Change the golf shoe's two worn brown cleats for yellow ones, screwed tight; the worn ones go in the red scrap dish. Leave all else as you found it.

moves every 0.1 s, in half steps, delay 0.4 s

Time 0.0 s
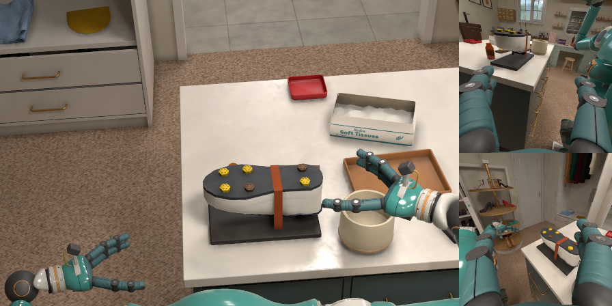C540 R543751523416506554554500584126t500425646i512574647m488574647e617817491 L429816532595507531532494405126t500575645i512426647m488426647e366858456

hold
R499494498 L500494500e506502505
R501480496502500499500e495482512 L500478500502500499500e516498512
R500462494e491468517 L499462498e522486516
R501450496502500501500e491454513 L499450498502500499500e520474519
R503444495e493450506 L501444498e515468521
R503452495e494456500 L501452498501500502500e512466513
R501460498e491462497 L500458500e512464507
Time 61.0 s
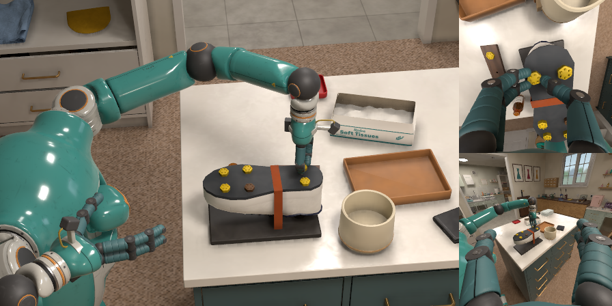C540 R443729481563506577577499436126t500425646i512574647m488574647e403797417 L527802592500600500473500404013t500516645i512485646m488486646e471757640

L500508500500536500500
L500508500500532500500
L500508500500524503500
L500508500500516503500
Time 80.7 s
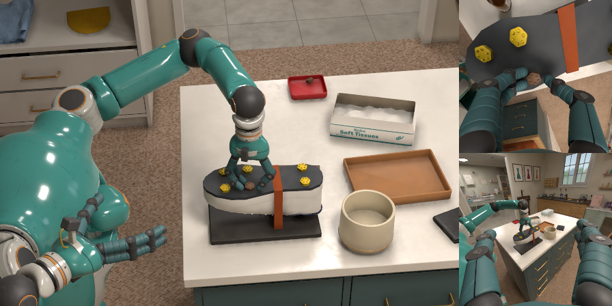C540 R443729481563507577577499436126t500425646i512574647m488574647e403797417 L496802577500600500591500458026t500522645i512479647m488479646e467751646

hold
L501500498500498500500t500496500i500505499m500503500
L500500500500496500500i500506499m500504500
L500500500500494500500t500496500m500504500
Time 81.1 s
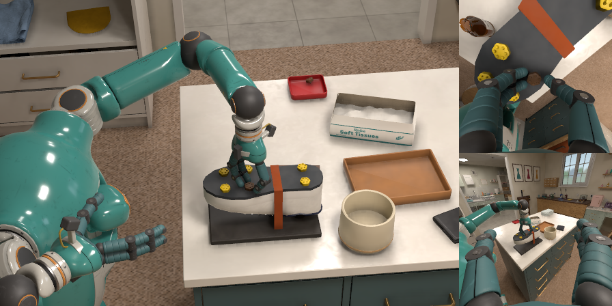C540 R443729481563506577577499436126t500425646i512574647m488574647e403797417 L496802577500600500567500425026t500522645i512479647m488479646e467752645

L500500500500490500500t500496500i500505500m500504500
L500500500500484500500t500496500i500499500m500504500
L500500500500464500500t500495500i500499500m500499500e497488500
L500500500500442500500t500497499i500503499m500502499
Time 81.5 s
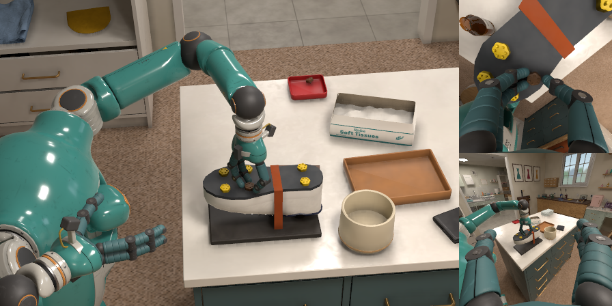C540 R443729481563506577577499436126t500425646i512574647m488574647e403797417 L496802577500600500568500427020t500519645i512483647m488482646e467752645

L500500500500422500500t500495497i500507498m500505498
L500500503500408500500t500494497i500508498m500507498
L500498503500402500500t500493497
L502498501500400500500i500507498
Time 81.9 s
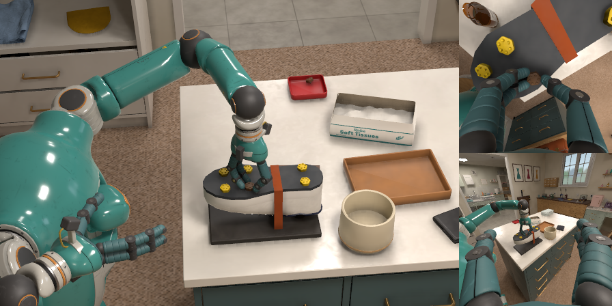C540 R443729481563507577577499436126t500425646i512574647m488574647e403797417 L496802577500600500582500443017t500516646i512483647m488482647e467751645

L502498501500400500500
L499498502500400500500
L499498502500400500500t500492497i500508497m500506498e496482499
L500498500500400500500t500493498i500507498m500505499
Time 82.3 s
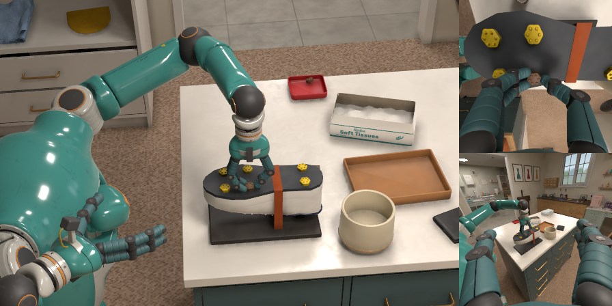C540 R443729481563506577577499436126t500425646i512574647m488574647e403797417 L496802577500600500600500508015t500516645i512485647m488484646e466749646

L500498500500400500500
L499498502500406500500m500505498
L499496502500442500500t500491497i500508497m500506498
L500494500500480500500t500490496i500509497m500507498
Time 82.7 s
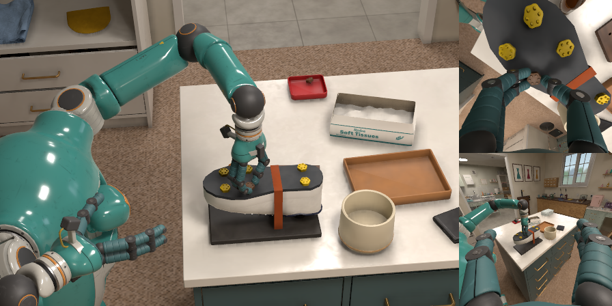C540 R443729481563507577577499436126t500425646i512574647m488574647e403797417 L496802577500600500567500574015t500516645i512485647m488484646e466747646

L500490500t500491497i500508497m500506498
L500490500t500493498i500507498m500504499
L500494500t500493497
L500498500
